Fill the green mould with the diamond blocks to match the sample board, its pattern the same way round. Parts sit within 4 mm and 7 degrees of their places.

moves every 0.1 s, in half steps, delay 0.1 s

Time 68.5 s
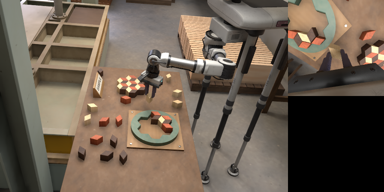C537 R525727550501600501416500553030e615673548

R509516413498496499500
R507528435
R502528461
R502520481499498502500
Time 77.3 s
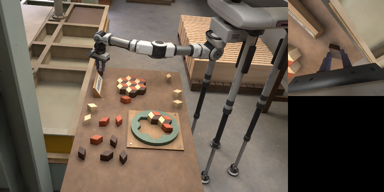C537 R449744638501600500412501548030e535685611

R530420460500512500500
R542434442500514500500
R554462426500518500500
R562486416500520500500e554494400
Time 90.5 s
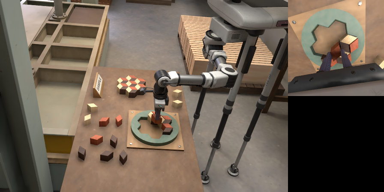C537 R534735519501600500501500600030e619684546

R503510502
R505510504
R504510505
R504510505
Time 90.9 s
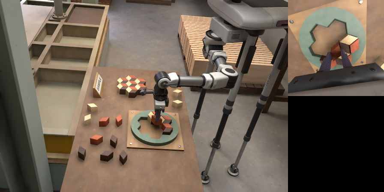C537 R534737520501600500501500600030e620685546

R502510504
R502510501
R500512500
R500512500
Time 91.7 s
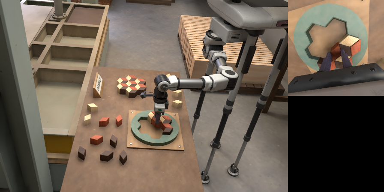C537 R535742521501600500501500600030e621688545

hold
hold
hold
hold
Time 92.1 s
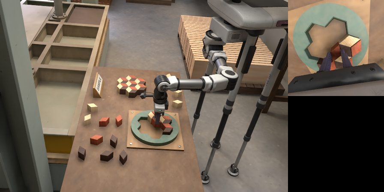C537 R535742521501600500501500600034e621688545

hold
hold
hold
R500490500
R503480502500498500500
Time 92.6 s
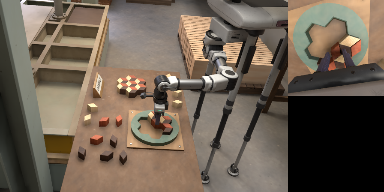C537 R535742521501600500501500600040e621688545

R510468513500494500500
R519462527500490500510
R534472551500484500500
R548488569501480498500
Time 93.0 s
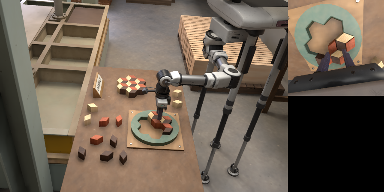C537 R538735524501600500496500600040e623685546

R559498584501476498500
R563500592500474500500
R566500594502472501500e573508513
R566500594502472501500
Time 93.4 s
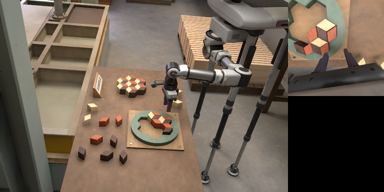C537 R550735542501600499479501598050e637683547

R566502594501472498500
R563506592501474498500
R555516580503478500500
R542524563503484500500
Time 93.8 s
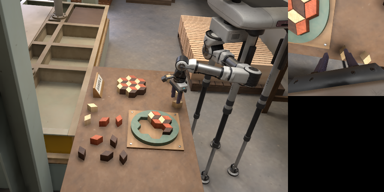C537 R564735561501600500460501592050e651684551

R526524538501490498500
R513518520
R504510508
hold
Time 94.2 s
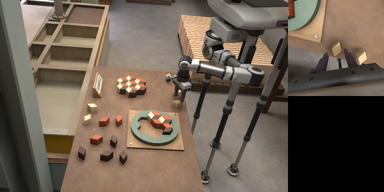C537 R568740568501600500455500589050e657685553

hold
hold
R500508500
R500518500
R497526500
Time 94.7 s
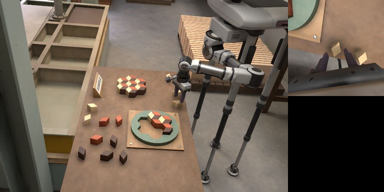C537 R568741568501600501455500589050e657686553

R497528500
R499522502
R500512500
R500504500
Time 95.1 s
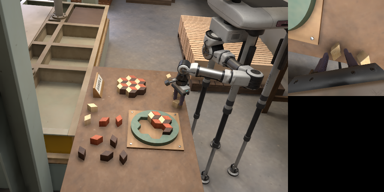C537 R568746569501600501455500589050e656688552

R500502500
R500502500499500502460
R500500500499500502460
R500500500500500500460
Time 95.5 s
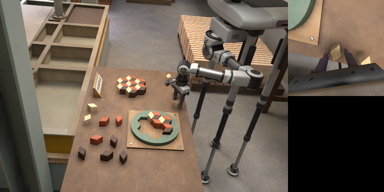C537 R568746569501600500455500589050e656689552

hold
R500500500500500500460
R501500498500500500469
R501498498
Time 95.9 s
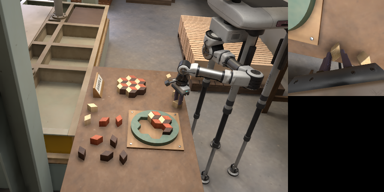C537 R568746569501600500455500589030e656689552

R500486500500502500500
R498468499500508500500
R498442493500520500500
R492422484502530501500
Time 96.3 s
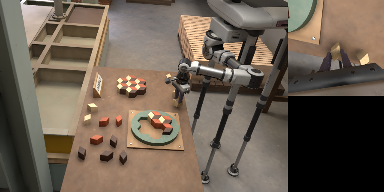C537 R568742568501600500458500591030e657687552

R485420471502538501500
R479434456500540500500
R473462444500540500500
R469486436500540500500e472476494
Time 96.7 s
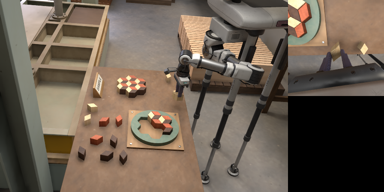C537 R565727561500600501484500599030e654681552

R468500433500540500500e472478494
R467500432497540500500
R467500432499540502500
R468500430500540500500
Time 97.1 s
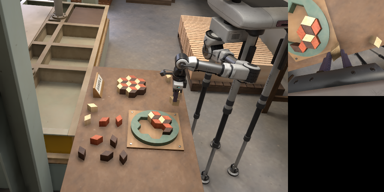C537 R558726547501600500513499599030e648678550

R470500431500540500500
R467500432497540500500
R467502432497540500500
R467502432499540502500
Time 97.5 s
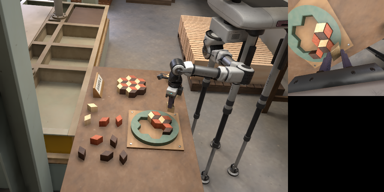C537 R551726532501600500541499591030e639680548

R468500433499540502500
R468500433500540500500
R469502436498540499500
R469506438497540500500
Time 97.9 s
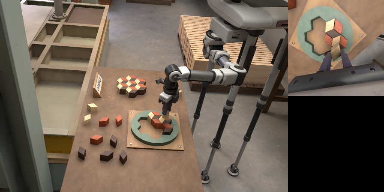C537 R544726518501600501566499575030e629681546

R475516448499540502500
R482528461499538502500
R490528477499530502500
R494520488498520499500
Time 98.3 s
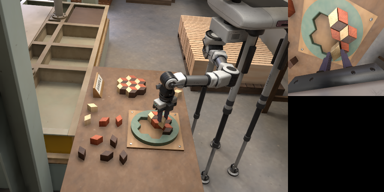C537 R539731508501600500584499554030e621682546

R498510496
R500504500500502500500
R500500500
hold
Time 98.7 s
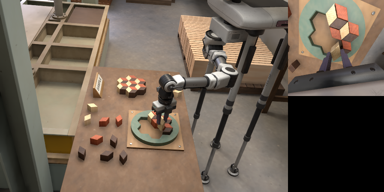C537 R539733507501600500587499549030e619684546

R499500502
R500504503
R500508503
R500512500
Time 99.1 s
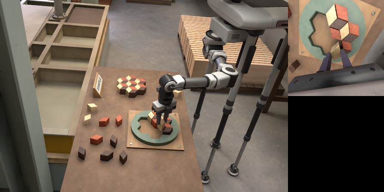C537 R539733508501600500587499549030e620684546

R500512500
R500512500
R502510501
R504510501
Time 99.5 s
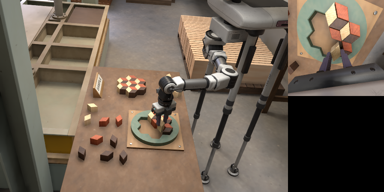C537 R539736508501600500587499549030e620685546

R506508502
R508508503
R508508503
R508508503
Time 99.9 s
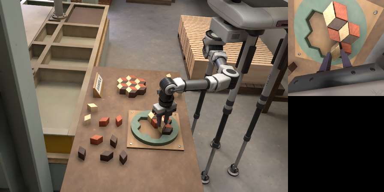C537 R540737508501600500587499549030e621686546

R508508503
R506508502
R504508501
R502510501
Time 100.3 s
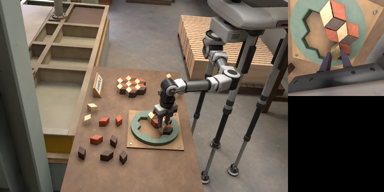C537 R541739509501600500587499549030e623687545

R500510500
R498510499
R497510498
hold
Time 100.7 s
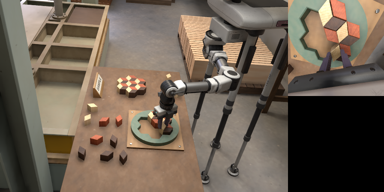C537 R541741509501600500587499549030e623688545

R498504499500500500510
R500502500
hold
hold
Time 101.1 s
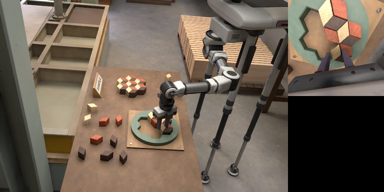C537 R541742509501600500587499549040e623688545

hold
hold
R500494500
R500484500
R499470502
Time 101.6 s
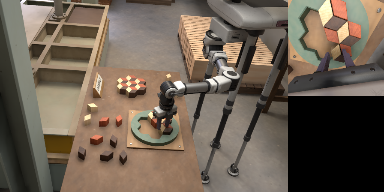C537 R541742509501600500587499549040e623688545

R499460502500500500510
R500466500
R500478500
R500490500
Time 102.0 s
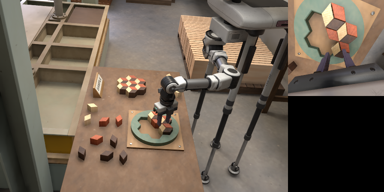C537 R541735509501600500587499549040e623685546

hold
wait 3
B500501500
B501503499
B501506498
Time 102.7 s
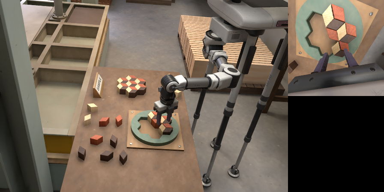C537 R541734509501600500587499549050e622684546

B502509497
B502513496
B503516495
B504519494
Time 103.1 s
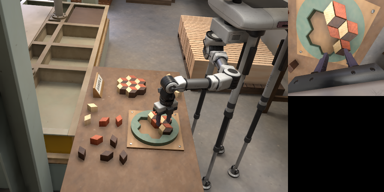C537 R540734506501600500587499549050e622684542

B505522493
B505525493
B506528492
B506530491
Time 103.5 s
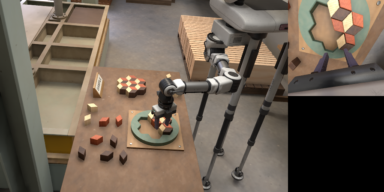C537 R538734500501600500588499547050e620684534

B507533490
B507535489
B508537488
B508539488
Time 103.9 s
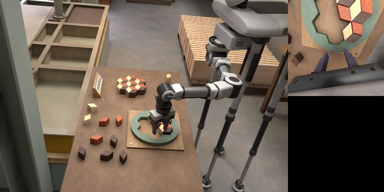C537 R535734490501600500590499545050e618684522

B508541488
B509542487
B509543486
B510545486
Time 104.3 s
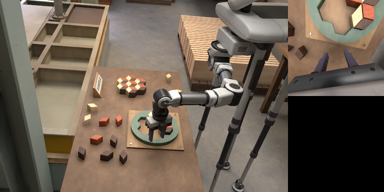C537 R530734478501600500591499541050e615684508

B510546486
B510546486
B509547485
B509547485
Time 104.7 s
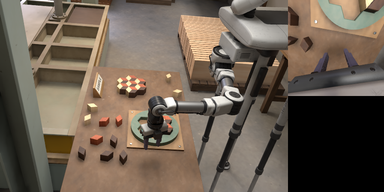C537 R524734465501600500593499537050e610684491

B510547485
B510547486
B510546486
B510545486
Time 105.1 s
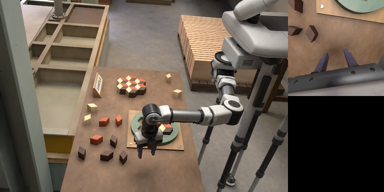C537 R518734452501600500594499533050e604684474

B509544486
B509544487
B509542487
B509541487
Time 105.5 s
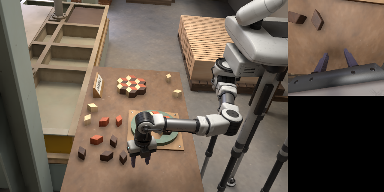C537 R511734439501600500596499530050e598684458

B508539488
B507537489
B507534490
B507532490
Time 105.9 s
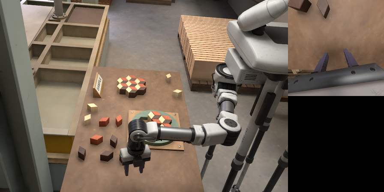C537 R505734428501600500597499526050e593684444

B506529491
B505527491
B505524492
B505521493
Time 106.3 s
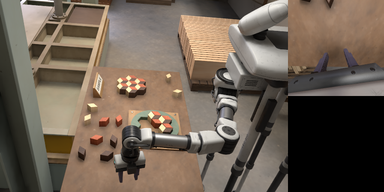C537 R500734421501600500597499524050e588684434

B504518495
B503516496
B502512496
B501509497
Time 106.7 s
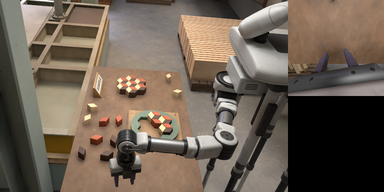C537 R496734416501600500598499522050e585684427

B501505498
hold
hold
hold
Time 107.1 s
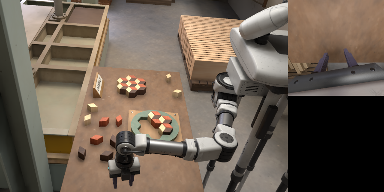C537 R495734414501600500598499521050e584684425

hold
hold
R497500510
R496500525500496500500
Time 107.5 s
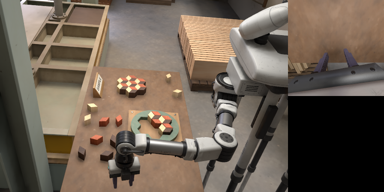C537 R495734414501600499598499521050e584684425

R490500555500490500500
R484500583500486500500
R479500603500478500500
R477500609500472500500
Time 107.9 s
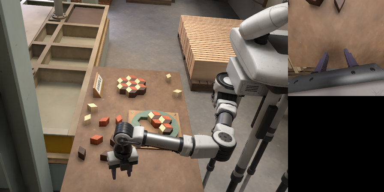C537 R493734428501600499596499529050e583684426

R477500611500468500500
R478500614500466500500
R479500613500466500500
R477500611501466498500
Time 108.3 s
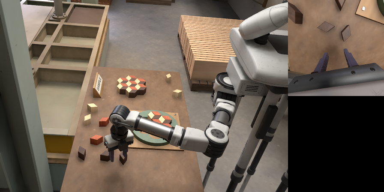C537 R488734451501600499586500551050e576683428

R477502611503466500500
R479506613502468501500e445502529
R481518607500474500500e448512528
R481530597500480500500
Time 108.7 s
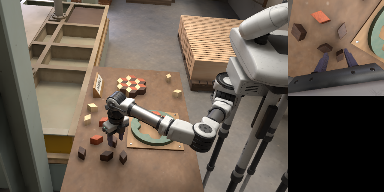C537 R484735474501600499572500569050e565682434

R485530569500488500500
R492520540
R498508516502498501500
hold
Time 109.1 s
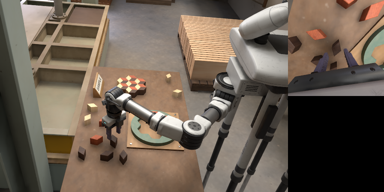C537 R482740487501600499567500574050e557684439

hold
R500510497
R501520498
R501528498
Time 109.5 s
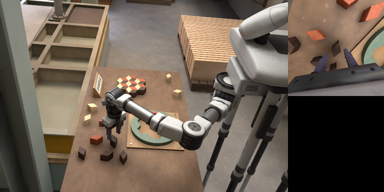C537 R482741487501600500566500575050e557685438

R500528500
R500522500
R500514500
hold
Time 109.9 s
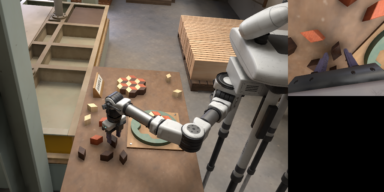C537 R482746487501600500567499575050e557688438

hold
R500500500500502500460
R500500500500502500460
R500500500500500500460
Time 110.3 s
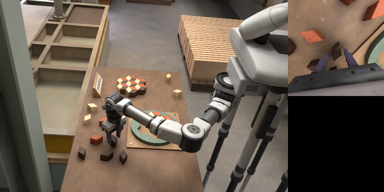C537 R482747487501600500567499574050e557688438

hold
hold
R500500500500500500460
hold
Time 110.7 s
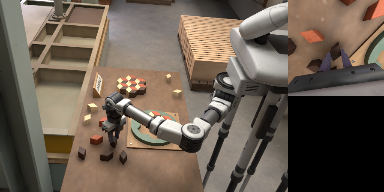C537 R482747487501600500567499574030e557688438

hold
R500498500
R500486500500502500500
R502468501500508500500
R508440503500520500500
R517422508500530500500
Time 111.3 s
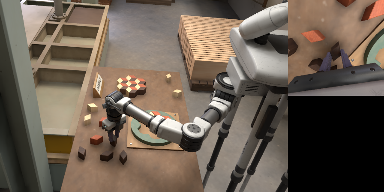C537 R482744487501600500569500573030e557686438

R529420515500536500500
R544434521500540500500
R553462526500540500500
R561486529500540500500
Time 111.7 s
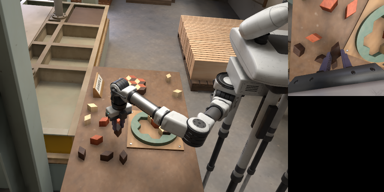C537 R488728490500600500584500554030e560679437

R564498532500540497500
R565500530500540497500
R565500530501540498500
R565500530501540498500
